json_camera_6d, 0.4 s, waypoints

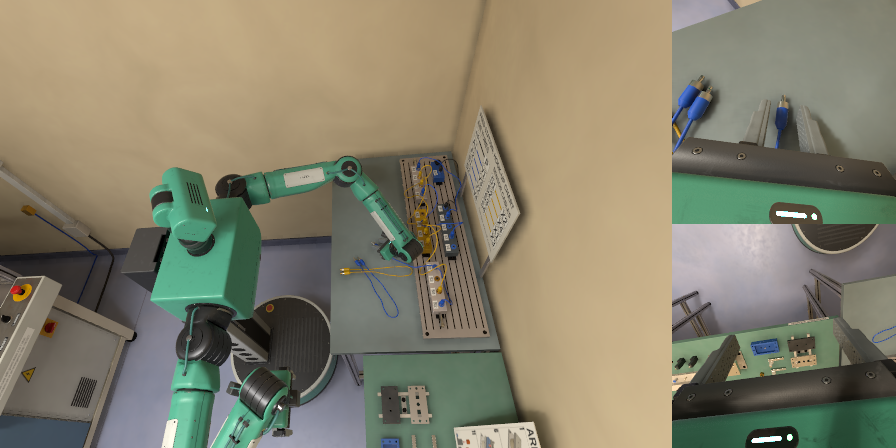R -115 441 843, 12 54 83, 0 -84 55, 110. L 176 84 1447, -47 -6 88, 69 -65 32, 32. Base. Camera 1298, -12 -55 -83
{"right": {"position": [-0.115, 0.441, 0.843], "rotation": [-0.993, 0.070, 0.100, -0.003, -0.837, 0.547], "gripper": 0.110}, "left": {"position": [0.176, 0.084, 1.447], "rotation": [-0.549, -0.761, -0.346, 0.692, -0.646, 0.322], "gripper": 0.032}, "base": [0.000, 0.000, 0.000]}

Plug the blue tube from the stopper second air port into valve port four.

{"right": {"position": [-0.115, 0.441, 0.843], "rotation": [-0.993, 0.070, 0.100, -0.004, -0.837, 0.548], "gripper": 0.110}, "left": {"position": [0.178, 0.092, 1.460], "rotation": [-0.556, -0.758, -0.341, 0.688, -0.650, 0.322], "gripper": 0.032}, "base": [0.000, 0.000, 0.000]}
